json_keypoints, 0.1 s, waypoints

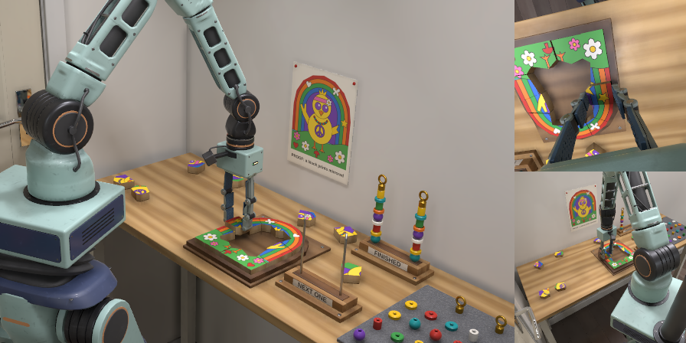R 353 -259 56, 0 -1 -100, 37 93 -1, 47. Base. Camera -1116 -807 848, 87 30 -39, 34 -94 4
{"arm": {"points": [353.5, -257.7, 176.0, 340.4, -289.9, 56.3, 365.6, -227.4, 55.8]}, "base": [0.0, 0.0, 0.000]}

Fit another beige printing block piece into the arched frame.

{"arm": {"points": [355.0, -258.4, 168.0, 343.0, -286.4, 47.9, 366.8, -229.5, 48.1]}, "base": [0.1, -0.4, -0.001]}
